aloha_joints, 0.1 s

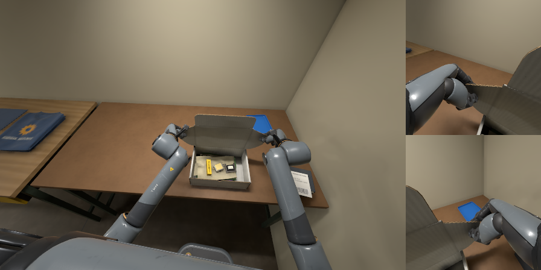R joints 1 12 -13 111 -2 -56 71, 607 -198 217, 42 51 -75, 79 -61 3, 0, tips 14 39 122, 24 50 125, 6 45 63, -14 43 56. L joints -2 12 -23 113 -20 -61 92, 582 174 212, 50 -42 -76, -66 -75 -3, 0, tips 15 -40 122, 24 -51 124, 6 -45 64, -14 -43 56. Torso joints 833. Base. Head 9 49. Camera 128 12 745, 65 10 -75, 15 -99 0
[-0.040, 0.217, -0.394, 1.973, -0.352, -1.065, 1.606, 0.00, 0.015, -0.040, 0.122, 0.024, -0.051, 0.124, 0.006, -0.045, 0.064, -0.014, -0.043, 0.056, 0.014, 0.203, -0.221, 1.940, -0.035, -0.982, 1.236, 0.00, 0.014, 0.039, 0.122, 0.024, 0.050, 0.125, 0.006, 0.045, 0.063, -0.014, 0.043, 0.056, 0.833, 0.000, 0.000, 0.000, 0.151, 0.852]

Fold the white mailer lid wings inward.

[-0.046, 0.224, -0.421, 1.970, -0.382, -1.049, 1.651, 0.00, 0.022, -0.051, 0.118, 0.023, -0.033, 0.115, 0.006, -0.045, 0.063, -0.013, -0.043, 0.057, 0.006, 0.219, -0.253, 1.937, -0.064, -0.950, 1.283, 0.00, 0.022, 0.056, 0.116, 0.022, 0.032, 0.116, 0.006, 0.045, 0.063, -0.013, 0.042, 0.056, 0.833, 0.000, 0.000, 0.000, 0.151, 0.852]
